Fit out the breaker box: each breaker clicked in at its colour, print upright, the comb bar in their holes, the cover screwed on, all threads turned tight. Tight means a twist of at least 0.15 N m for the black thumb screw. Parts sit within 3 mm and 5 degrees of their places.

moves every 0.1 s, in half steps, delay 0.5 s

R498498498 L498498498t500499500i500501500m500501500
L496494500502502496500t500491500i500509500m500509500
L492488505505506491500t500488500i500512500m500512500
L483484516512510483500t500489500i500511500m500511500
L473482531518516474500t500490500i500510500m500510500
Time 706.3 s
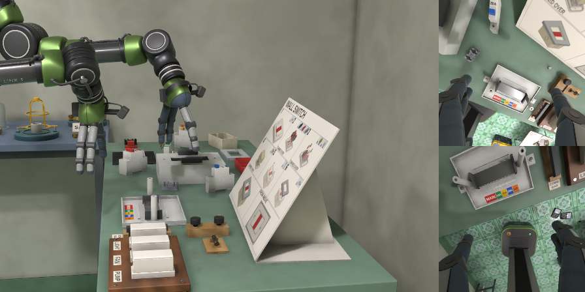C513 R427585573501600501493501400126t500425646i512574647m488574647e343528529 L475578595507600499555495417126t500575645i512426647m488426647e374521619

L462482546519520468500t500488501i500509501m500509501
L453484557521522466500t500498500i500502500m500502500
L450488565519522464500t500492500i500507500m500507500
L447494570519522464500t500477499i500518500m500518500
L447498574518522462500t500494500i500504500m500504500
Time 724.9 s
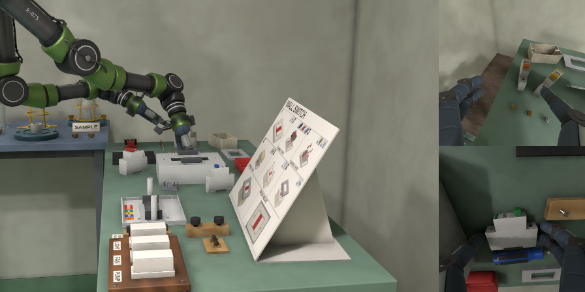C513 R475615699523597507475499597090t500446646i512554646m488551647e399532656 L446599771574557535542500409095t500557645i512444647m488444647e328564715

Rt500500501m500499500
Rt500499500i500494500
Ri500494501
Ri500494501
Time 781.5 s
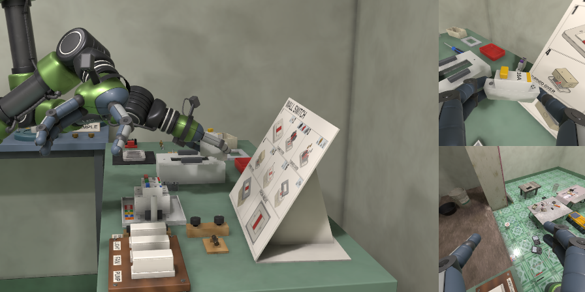C513 R444553464484556419402500520104t500439645i512560646m488560646e361563520 L495584603558551563573500432073t500545645i512455646m488455646e375564625

hold
hold
hold
hold
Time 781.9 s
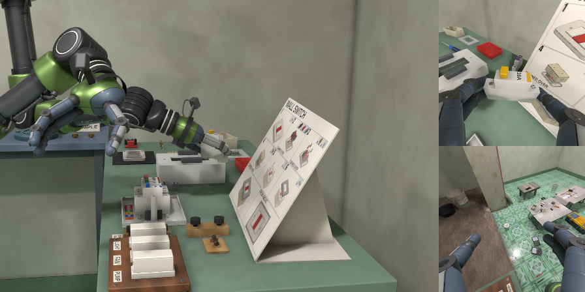C513 R444552465483556419402500520104t500439645i512560646m488560646e361563519 L496584603559552563573500432073t500545645i512455646m488455646e376564624

hold
L494492499500492500500
L489486491500484500500
L474480478500470500500
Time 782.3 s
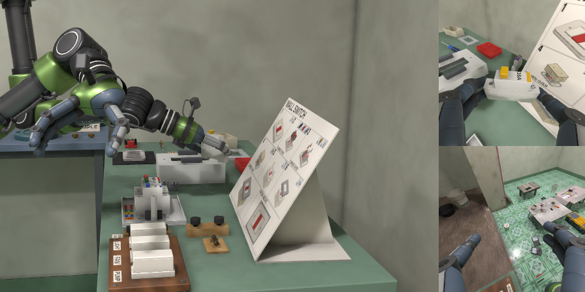C513 R444552463483556419402500520104t500439645i512560646m488560646e361563519 L496584602559551563573500432073t500545645i512455646m488455646e376564623

L459480468500460500500
L443480457500454500500
L433484452500452500500
L425488449500450500500
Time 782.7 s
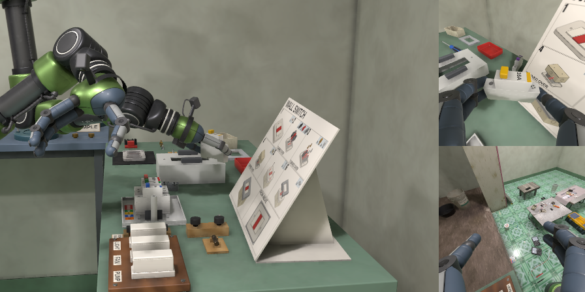C513 R444552464483556419402500520104t500439645i512560646m488560646e361563519 L495583602556551565575500434073t500545645i512455646m488455646e377564623

L422494445500450500500
L422498443500450500500
L422504445500450500500
L424510447500450500500
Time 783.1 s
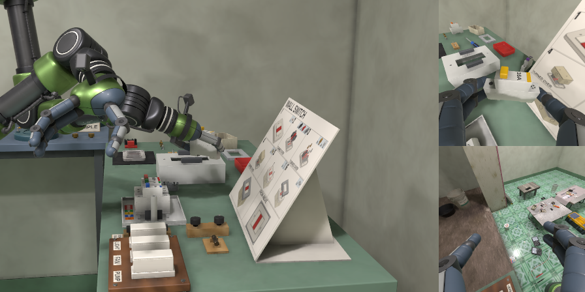C513 R444552464483556419402500520104t500439645i512560646m488560646e361563519 L487581596540552576588500453073t500544645i512455646m488455646e383562616

L427518451500450500500
L435530456498452500500
L446540463498454500500
L463542476498464500500
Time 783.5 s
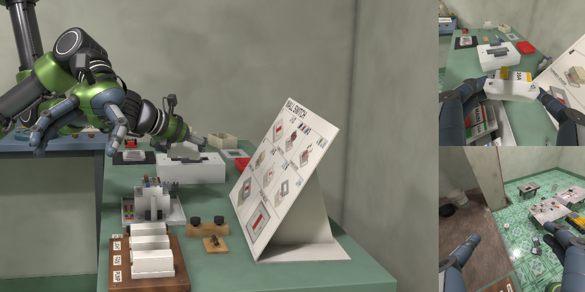C513 R444552464483556419402500520104t500439645i512560646m488560646e361563519 L474580587517551584598500480073t500544645i512455646m488455646e388559607

L479538486500474500500
L489524495
L496512500
hold
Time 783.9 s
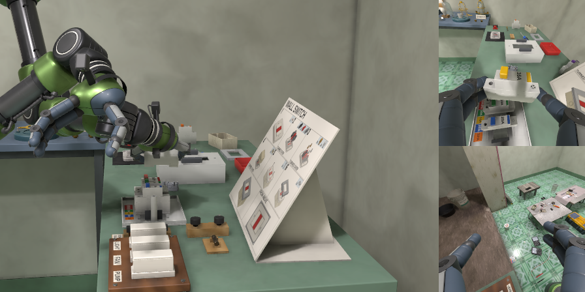C513 R444552464483556419402500520104t500439645i512560646m488560646e361563519 L463585579494552585600500507073t500544645i512455646m488455646e394555597

L498500502498498500500
hold
hold
hold
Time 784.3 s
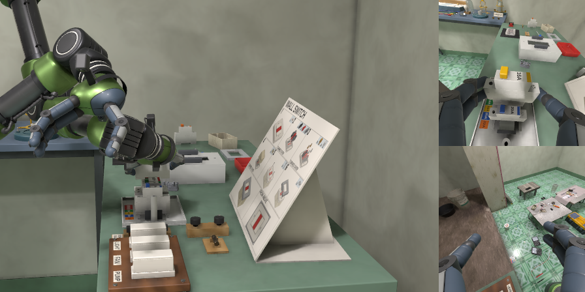C513 R444552464483556419402500520104t500439645i512560646m488560646e361563519 L460590577484551584598500518073t500545645i512455646m488455646e397553593

hold
hold
L498498504
hold
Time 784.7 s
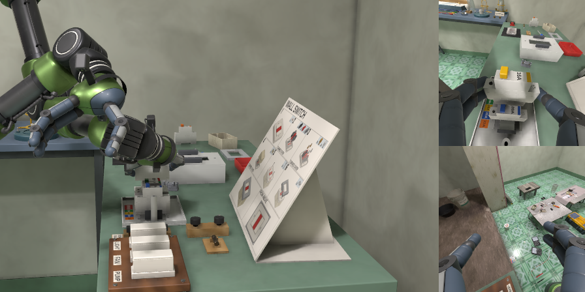C513 R444552464483556419402500520104t500439645i512560646m488560646e361563519 L460590577484552584598500519073t500545645i512455646m488455646e397553593

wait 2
L498502500
L498506498502500500500
L498514498
L498524500
L498534500
L498542502500502498500
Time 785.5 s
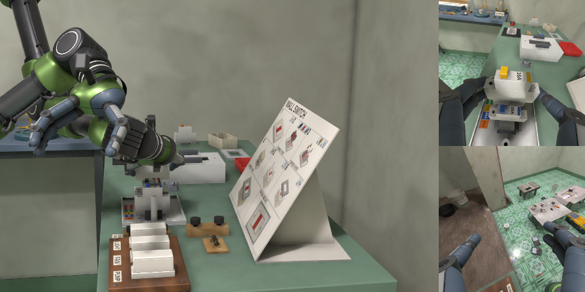C513 R444552464483556419402500520104t500439645i512560646m488560646e361563519 L460590577484552584598500519073t500545645i512455646m488455646e397553594

L496550500499502494500
L492556501501500492500
L492556501501500490500
L492550501501500490500
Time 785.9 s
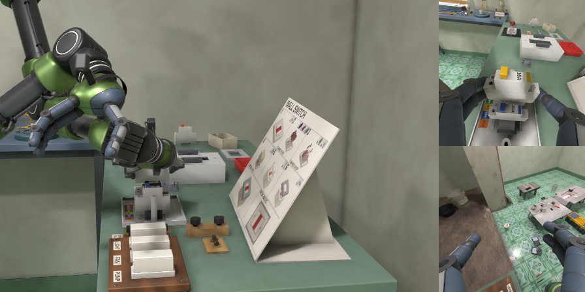C513 R444552464483556419402500520104t500439645i512560646m488560646e361563519 L460593577484551584598500519073t500545645i512455646m488455646e397552593

L496542502
L498532502
L500520502
L500512502
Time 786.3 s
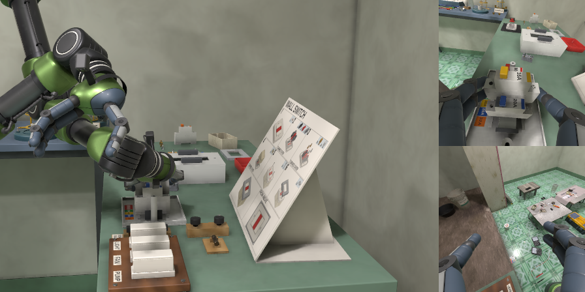C513 R444552464483556419402500520104t500439645i512560646m488560646e361563519 L460602577485551585598497519073t500545645i512455646m488455646e398551591

L504504502498500502500
L506500501498500504500
L506500503497500508500
L504502504497500512500
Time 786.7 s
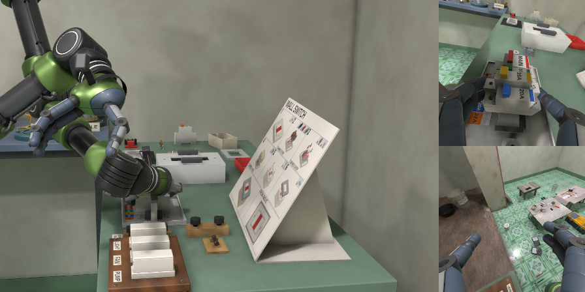C513 R444552464483556419402500520104t500439645i512560646m488560646e361563519 L460608577488551585598493518073t500545645i512455646m488455646e399550589

L503510506
L499518508
L497524510
L495528513
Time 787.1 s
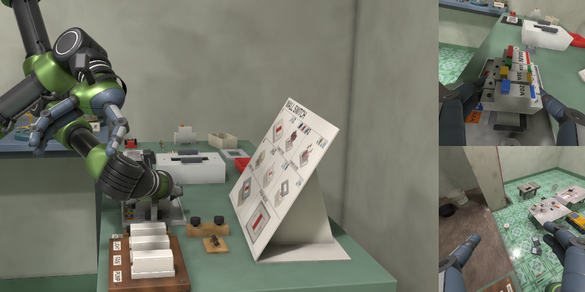C513 R444552464483556419402500520104t500439645i512560646m488560646e361563519 L460609577486551585598495519073t500544645i512454646m488454646e400550589

hold
L497524510
L497514508
L499506506
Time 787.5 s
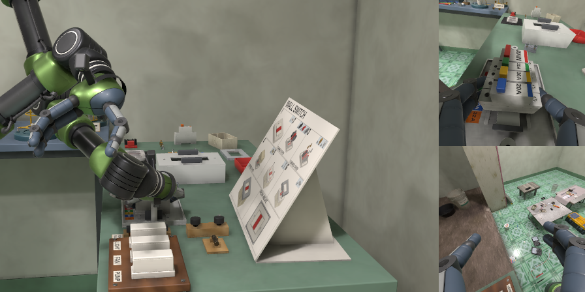C513 R444552464483556419402500520104t500439645i512560646m488560646e361563519 L460610577484551584598500519073t500544644i512454646m488454646e401549588

L498500504
L498496502
L498496502
hold
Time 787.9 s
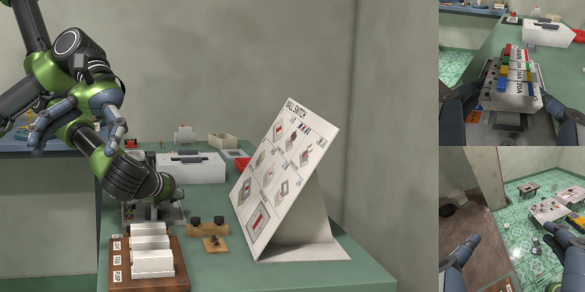C513 R443552464483556419402500520104t500439645i512560646m488560646e361563519 L460610577484551585598500519073t500544644i512454646m488454646e402548588

hold
hold
hold
L498496502t500476496i500519498m500520498
